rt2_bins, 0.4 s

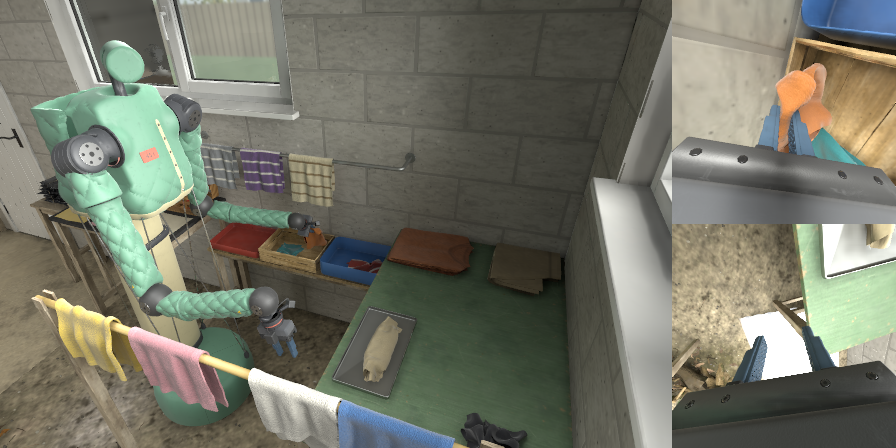R 808 -311 937, 24 0 -97, 97 0 24, 47. L 431 614 760, 0 73 -68, 0 -68 -73, 12. Base. Camera 1359 -1054 1974, -36 77 -53, 92 39 -6

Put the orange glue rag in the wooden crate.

0 128 128 128 128 128 128 147 128 144 114 125 129 129 241 128 128 128
